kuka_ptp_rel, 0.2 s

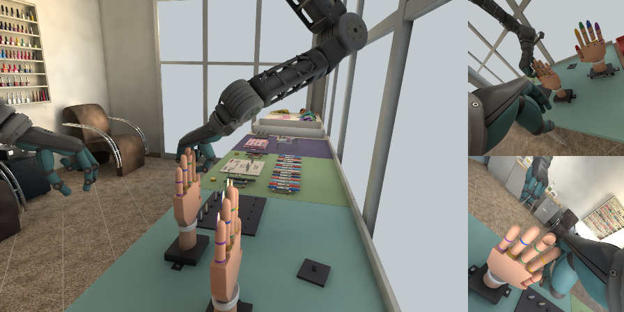R joints -34 43 -68 117 -66 -51 68, 54 -75 188, 16 -7 -98, 81 57 9, 0, tips 18 38 105, 19 51 107, 7 45 63, -10 42 56. L joints 12 71 -84 117 100 -25 -99, 108 179 197, -5 -19 -98, 27 94 -20, 22, tips 15 -28 124, 24 -65 125, 6 -66 125, -10 -40 66. Torso joints 676. Camera -503 283 425, 72 -63 -28, -66 -75 2

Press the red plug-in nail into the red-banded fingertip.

R: PTP_REL {A1 0.06, A2 -0.08, A3 0.01, A4 -0.21, A5 -0.04, A6 0.08, A7 0.11}
L: GRIP(21.9)
